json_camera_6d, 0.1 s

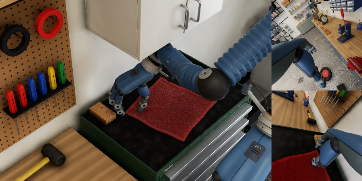R -22 80 1996, -1 74 67, -98 13 -15, 56, tips 26 34 198, 37 116 199, 7 116 200, -22 117 194. L 234 274 1134, -1 74 67, 70 -47 54, 154, tips 26 17 196, 37 -167 198, 7 -168 200, -22 -169 194. Camera 1418, 1 -74 -67
{"right": {"position": [-0.022, 0.080, 1.996], "rotation": [0.202, 0.656, -0.727, -0.979, 0.131, -0.154], "gripper": 0.056, "thumb": [0.026, 0.034, 0.198], "index": [0.037, 0.116, 0.199], "middle": [0.007, 0.116, 0.200], "ring": [-0.022, 0.117, 0.194]}, "left": {"position": [0.234, 0.274, 1.134], "rotation": [-0.717, -0.470, 0.515, 0.697, -0.475, 0.538], "gripper": 0.154, "thumb": [0.026, 0.017, 0.196], "index": [0.037, -0.167, 0.198], "middle": [0.007, -0.168, 0.200], "ring": [-0.022, -0.169, 0.194]}}

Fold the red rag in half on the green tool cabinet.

{"right": {"position": [-0.021, 0.080, 1.995], "rotation": [0.203, 0.657, -0.726, -0.979, 0.129, -0.157], "gripper": 0.056, "thumb": [0.026, 0.034, 0.198], "index": [0.037, 0.115, 0.200], "middle": [0.007, 0.116, 0.200], "ring": [-0.022, 0.117, 0.194]}, "left": {"position": [0.234, 0.274, 1.134], "rotation": [-0.717, -0.470, 0.515, 0.697, -0.474, 0.538], "gripper": 0.154, "thumb": [0.026, 0.017, 0.196], "index": [0.037, -0.167, 0.199], "middle": [0.007, -0.168, 0.200], "ring": [-0.022, -0.169, 0.194]}}
